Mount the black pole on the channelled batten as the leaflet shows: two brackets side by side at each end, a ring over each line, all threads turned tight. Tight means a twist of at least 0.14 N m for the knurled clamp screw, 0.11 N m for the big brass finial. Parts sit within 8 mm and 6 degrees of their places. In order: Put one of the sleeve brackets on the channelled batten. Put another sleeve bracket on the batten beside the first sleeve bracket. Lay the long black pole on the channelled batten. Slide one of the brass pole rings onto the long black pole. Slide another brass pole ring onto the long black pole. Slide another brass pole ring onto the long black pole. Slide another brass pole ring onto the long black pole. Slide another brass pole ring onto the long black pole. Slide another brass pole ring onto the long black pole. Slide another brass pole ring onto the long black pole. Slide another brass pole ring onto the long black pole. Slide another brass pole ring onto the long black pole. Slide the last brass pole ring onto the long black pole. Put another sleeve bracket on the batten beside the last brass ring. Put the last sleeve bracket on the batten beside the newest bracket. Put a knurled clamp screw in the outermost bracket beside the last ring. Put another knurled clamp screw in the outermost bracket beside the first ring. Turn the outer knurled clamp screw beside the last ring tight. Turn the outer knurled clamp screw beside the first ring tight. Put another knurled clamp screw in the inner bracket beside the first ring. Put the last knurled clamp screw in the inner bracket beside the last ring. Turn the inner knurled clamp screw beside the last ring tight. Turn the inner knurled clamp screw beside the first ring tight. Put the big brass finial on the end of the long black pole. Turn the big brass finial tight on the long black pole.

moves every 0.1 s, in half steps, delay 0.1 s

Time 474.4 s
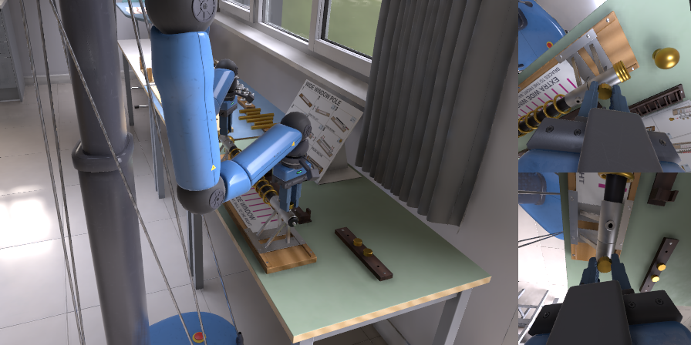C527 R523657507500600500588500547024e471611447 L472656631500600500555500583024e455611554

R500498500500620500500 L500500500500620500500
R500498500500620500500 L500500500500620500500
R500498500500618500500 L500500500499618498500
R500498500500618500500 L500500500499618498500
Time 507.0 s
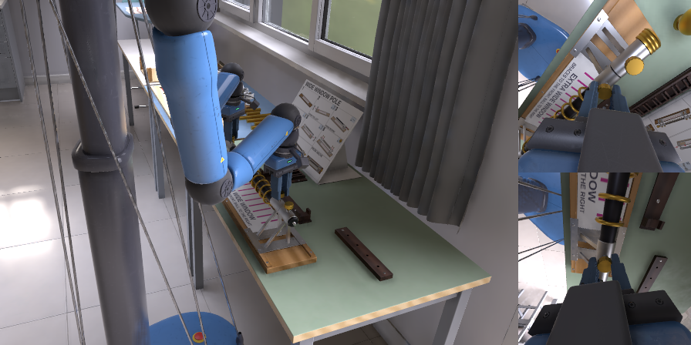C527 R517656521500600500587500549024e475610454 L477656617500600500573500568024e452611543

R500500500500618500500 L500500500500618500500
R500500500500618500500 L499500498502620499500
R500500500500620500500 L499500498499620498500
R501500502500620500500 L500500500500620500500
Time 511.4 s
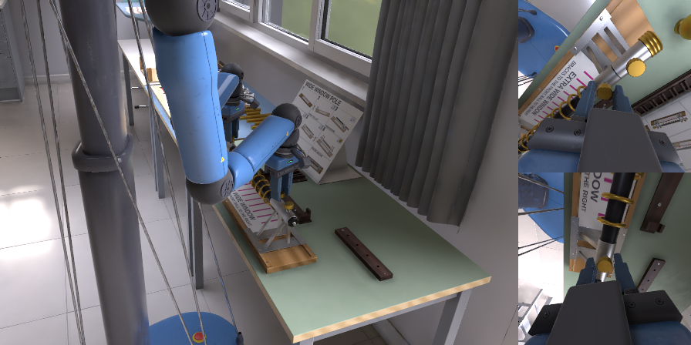C527 R518657521499600500552500585032e475610454 L477656617500600500530500595032e452611543

R500500500499432498500 L500500500500432500500
R500500500499476498500 L500500500500476500500
R498500501500496500500
hold
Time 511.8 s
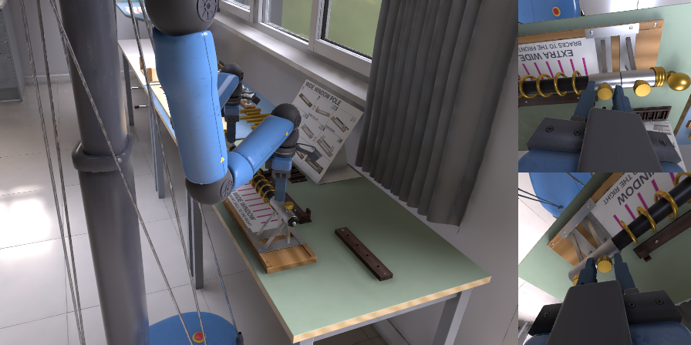C527 R517657521500600500513500599026e475610454 L478656617500600500489500599025e452611543

hold
hold
R500498500500500500493 L500498500500500500493
L500498500500500500504
R500498500500500500504
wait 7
L499498498
hold
hold
R500498500500550500500 L499498498500550500500
R500498500500600500500 L499498498500600500500
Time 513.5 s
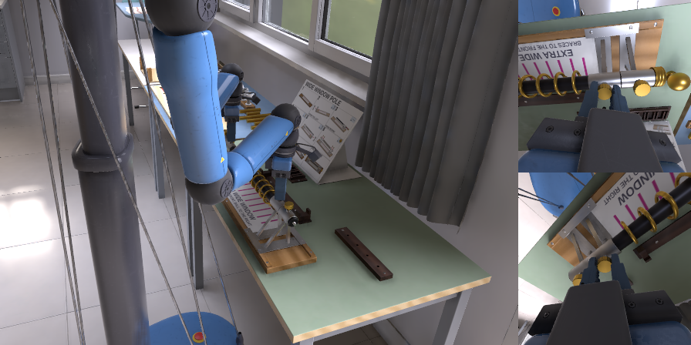C527 R517657521500600500518500598024e475610454 L478656617500600500494500600024e452611543

R500498500500618500500 L499498498500616500500
R500498500500618500500 L499498498500618500500
R500498500500618500500 L499498498500620500500
R500498500502620499500 L499498498500620500500
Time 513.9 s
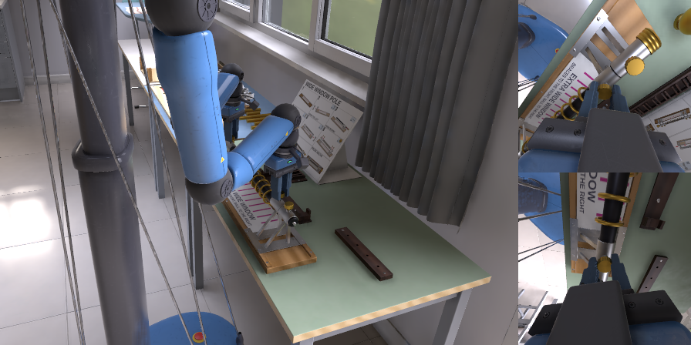C527 R517657521500600499587500549024e475610454 L478656617500600500573500569023e452611543

R500498500502620499500 L500498500500618500500
R501498502500620500500 L500498500500618500500
R501498502501618502500 L500498500500620500500
R501498502502618499500 L500498500500620500500
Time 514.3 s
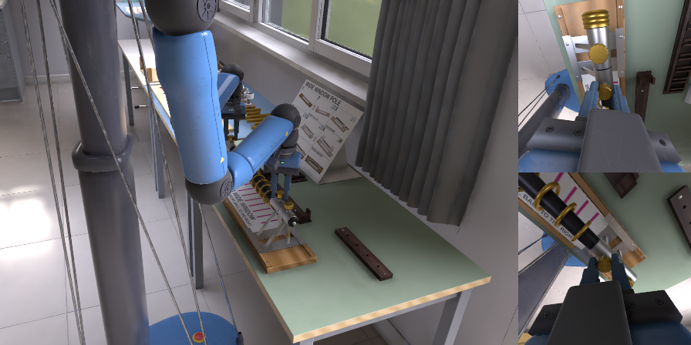C527 R517657521500600499593500462024e475610454 L478656617500600500599500486023e452611543

R500498500502620499500 L500498500500620500500
R500498500500620500500 L500498500500618500500
R501498502500620500500 L500498500499618498500
R500498500500618500500 L499498498499620498500
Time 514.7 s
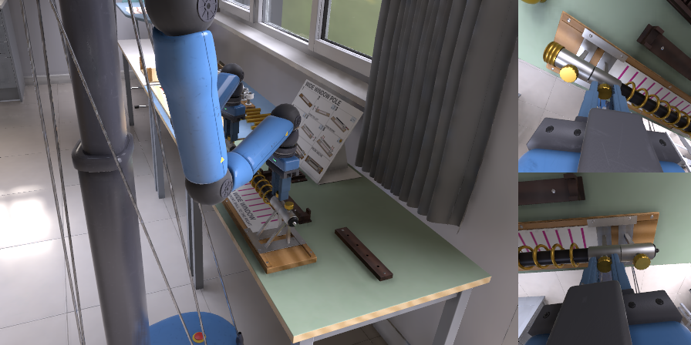C527 R517657521500600500528500404024e475610454 L477656617500600500551500414023e452611543

R500498500502618499500 L499498498500620500500
R500498500502620499500 L501498497500618500500
R500498500500620500500 L499498498499618498500
R500498500500618500500 L499498498499620498500
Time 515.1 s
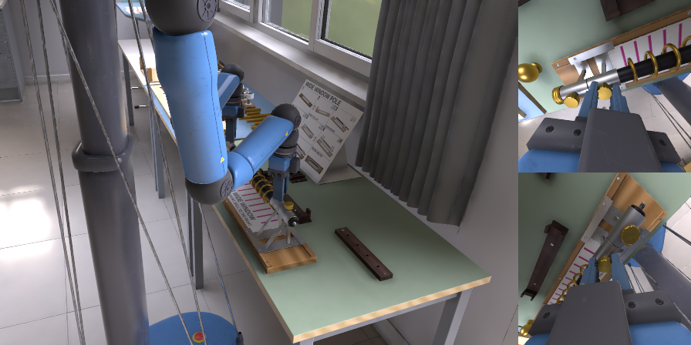C527 R517657521500600500442500418024e475610454 L477656617500600500464500407023e452611543

R500498500502618499500 L499498498500620500500
R500498500502620499500 L499498498500620500500
R500498500500620500500 L499498498500618500500
R500498500500610500510 L499498498500610500510
